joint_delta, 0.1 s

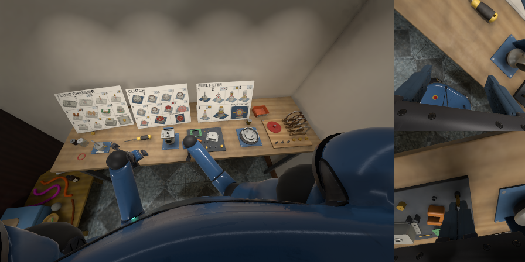R joints -27 3 94 -11 -81 34, 496 -56 52, 35 -4 -94, 13 99 1, 5. L joints 6 -12 132 0 -99 -160, 418 250 174, 37 4 -93, 40 -91 13, 94. Torso joints 791. Base. Camera 99 -14 864, 53 -11 -84, -21 -98 0

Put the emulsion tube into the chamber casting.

R498507530500463494495 B500500500
